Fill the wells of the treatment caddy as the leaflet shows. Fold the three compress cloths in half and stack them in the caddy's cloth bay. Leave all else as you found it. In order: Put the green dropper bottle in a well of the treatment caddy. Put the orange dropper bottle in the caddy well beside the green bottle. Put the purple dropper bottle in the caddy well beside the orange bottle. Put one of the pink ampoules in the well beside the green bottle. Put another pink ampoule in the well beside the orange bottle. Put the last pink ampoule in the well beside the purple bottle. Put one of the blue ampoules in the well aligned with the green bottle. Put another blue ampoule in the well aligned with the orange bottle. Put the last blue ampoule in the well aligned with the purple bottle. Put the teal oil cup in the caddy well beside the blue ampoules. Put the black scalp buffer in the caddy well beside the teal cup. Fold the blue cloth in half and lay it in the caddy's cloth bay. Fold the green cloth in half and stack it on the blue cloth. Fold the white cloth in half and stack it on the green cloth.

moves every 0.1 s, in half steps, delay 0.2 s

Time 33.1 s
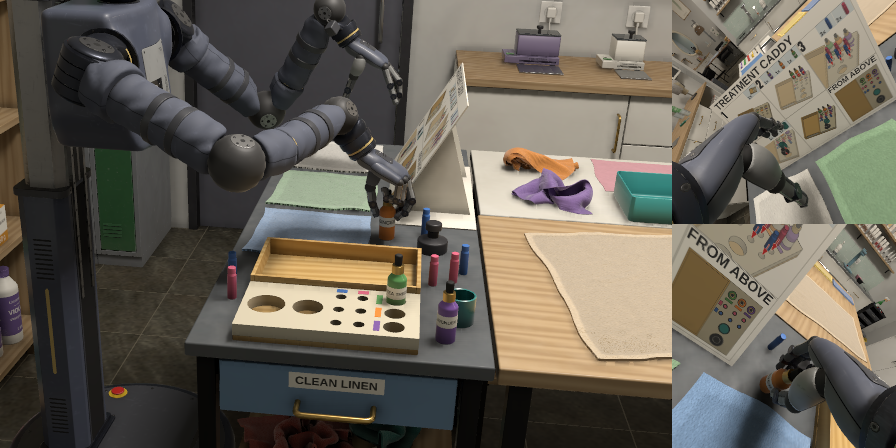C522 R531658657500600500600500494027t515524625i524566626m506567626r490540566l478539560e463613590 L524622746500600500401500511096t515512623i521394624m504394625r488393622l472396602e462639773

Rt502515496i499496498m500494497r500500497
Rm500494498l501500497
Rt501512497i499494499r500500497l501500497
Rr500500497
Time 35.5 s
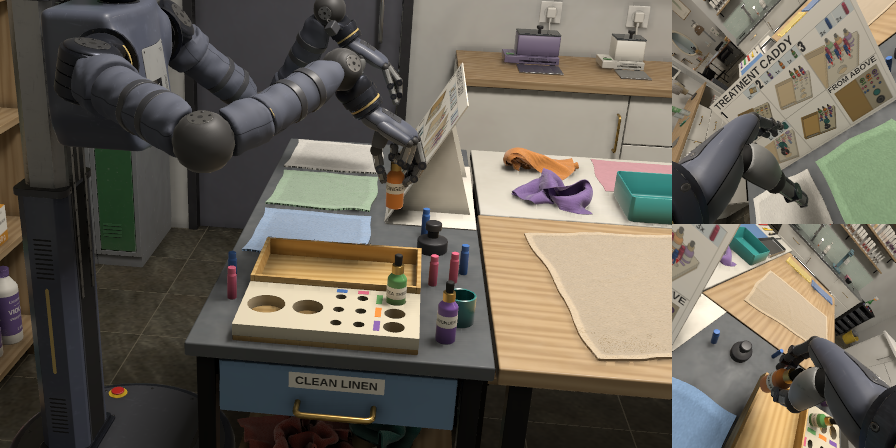C522 R531628622500600500600500492024t515527624i524566625m506567625r490543556l478541551e451598568 L524622746500600500401500511096t515512623i521394624m504394625r488393622l472396602e462639773

R499484413
R499486413e462484469
R500484412
R500484412500502500500
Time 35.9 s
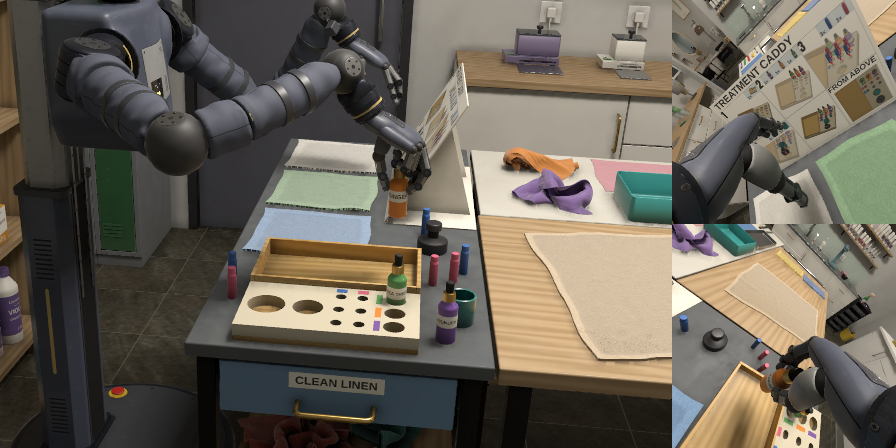C522 R531625603500600500600500491024t515527624i524566625m506567625r490543556l478541551e442596561 L524622746500600500401500511096t515512623i521394624m504394625r487393622l472396602e462639773

R500484412
R500486412
R499486413
R496492413
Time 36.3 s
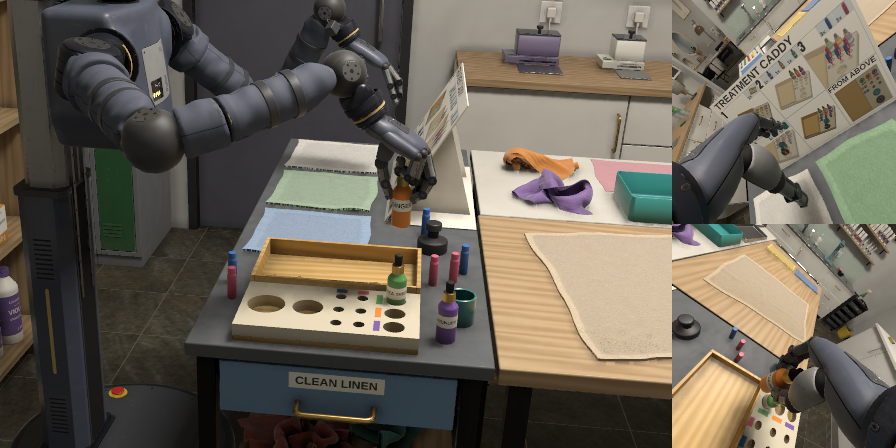C522 R532622584500600500600500491024t515527624i524566625m506567625r490543556l478541551e435594556 L524622746500600500401500511096t515512623i521394624m504394625r488393622l472396602e462639773

R491500417499502498500
R490512428
R491526445
R495542468500500500500
